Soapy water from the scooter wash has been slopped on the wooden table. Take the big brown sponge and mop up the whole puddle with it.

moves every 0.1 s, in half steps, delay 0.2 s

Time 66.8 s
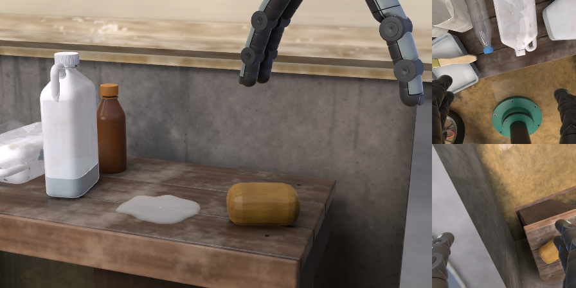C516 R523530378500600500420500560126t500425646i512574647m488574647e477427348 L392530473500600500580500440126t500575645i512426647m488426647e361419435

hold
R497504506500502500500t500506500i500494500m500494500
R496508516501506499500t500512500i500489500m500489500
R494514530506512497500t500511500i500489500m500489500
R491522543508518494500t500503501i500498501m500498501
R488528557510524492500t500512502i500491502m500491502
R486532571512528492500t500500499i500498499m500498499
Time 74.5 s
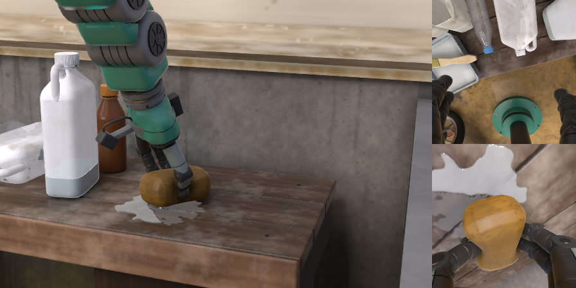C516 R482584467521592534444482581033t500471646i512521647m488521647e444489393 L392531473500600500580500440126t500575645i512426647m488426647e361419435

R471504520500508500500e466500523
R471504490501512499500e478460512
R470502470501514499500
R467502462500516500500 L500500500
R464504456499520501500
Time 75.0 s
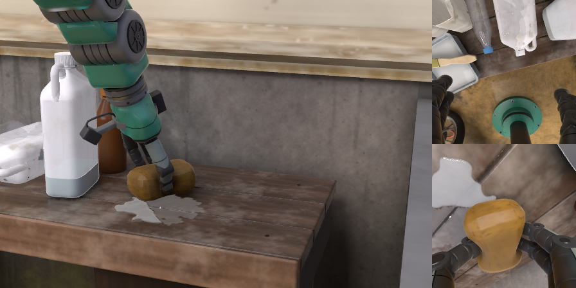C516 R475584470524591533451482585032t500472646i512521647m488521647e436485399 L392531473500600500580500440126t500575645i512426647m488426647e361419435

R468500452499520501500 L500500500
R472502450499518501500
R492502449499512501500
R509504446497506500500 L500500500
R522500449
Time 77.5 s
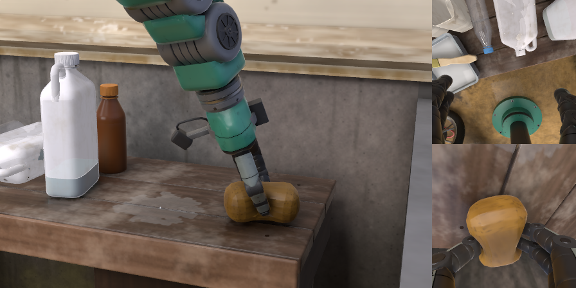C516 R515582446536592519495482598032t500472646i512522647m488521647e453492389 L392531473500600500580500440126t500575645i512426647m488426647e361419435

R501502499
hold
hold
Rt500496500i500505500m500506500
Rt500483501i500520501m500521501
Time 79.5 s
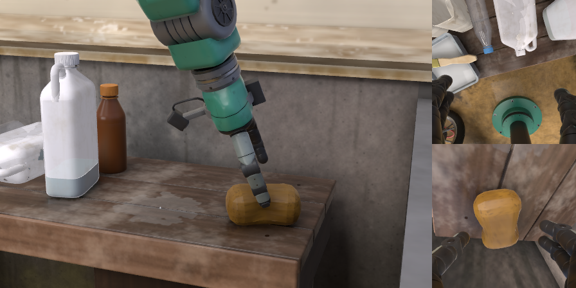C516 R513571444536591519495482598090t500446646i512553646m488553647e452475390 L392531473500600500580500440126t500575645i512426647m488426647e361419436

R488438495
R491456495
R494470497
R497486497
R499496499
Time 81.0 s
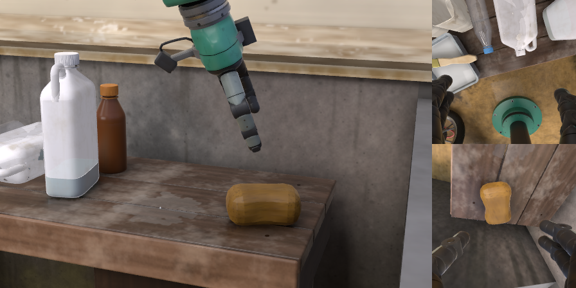C516 R510556443536591519495482598090t500446646i512553646m488553647e450459389 L392531473500600500580500440126t500575645i512426647m488426647e361419435

hold
hold
hold
hold
hold
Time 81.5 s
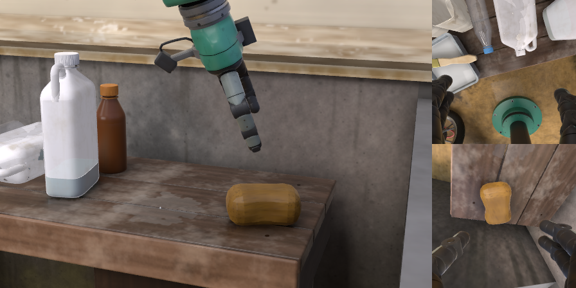C516 R510556443536591519495482598090t500446646i512553646m488553647e450459389 L392531473500600500580500440126t500575645i512426647m488426647e361419435

done
